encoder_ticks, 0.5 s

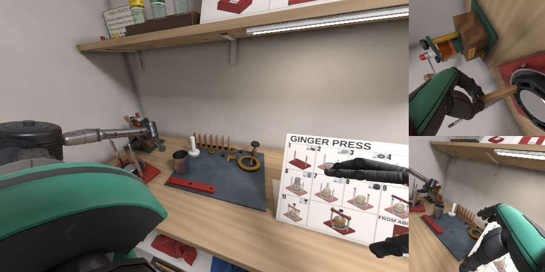R joints 69 65 -59 132 106 -30 0, 374 1 272, -4 64 -77, 49 68 54, 96, tips 15 -12 123, 21 106 124, 4 106 125, -13 107 122, -28 104 102. L joints 68 104 -84 91 33 -83 30, 214 779 130, -75 46 -47, -59 -80 15, 3, tips 15 -37 124, 23 -55 126, 7 -55 126, -10 -43 56, -22 -42 51. Torso joints 274. Base. Head 46 26. Camera 106 66 504, 58 64 -49, 71 -70 -7
2835,2788,1372,3549,3259,1701,2053,96,15,-12,123,21,106,124,4,106,125,-13,107,122,-28,104,102,2819,3226,1091,3084,2427,1106,2393,3,15,-37,124,23,-55,126,7,-55,126,-10,-43,56,-22,-42,51,274,0,0,2048,2569,2343

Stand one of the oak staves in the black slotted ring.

2835,2788,1372,3549,3259,1701,2054,96,15,-12,123,21,106,124,4,106,125,-13,107,122,-28,104,102,2786,3238,1058,3168,2314,1056,2547,0,16,-52,119,22,-47,123,6,-48,122,-11,-43,56,-21,-41,51,274,0,0,2048,2567,2342
